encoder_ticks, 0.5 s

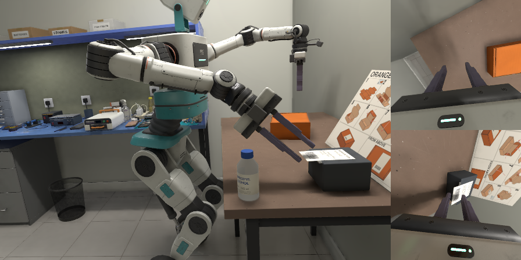R joints 110 91 -127 115 -140 37 -45, 529 -470 83, 76 -9 -65, 65 15 74, 34. L joints 113 37 -113 76 -70 86 33, 549 260 160, 0 0 -100, -3 -100 0, 60. Torso joints 272. Base. Camera 492 -1135 303, -32 92 -23, 95 31 -8
3300,3083,598,3359,451,2474,1534,34,3330,2472,761,2914,1247,3026,2419,60,272,0,0,2048

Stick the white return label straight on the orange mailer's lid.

3300,3080,598,3354,457,2472,1534,0,3328,2469,761,2910,1247,3026,2418,60,272,0,0,2048
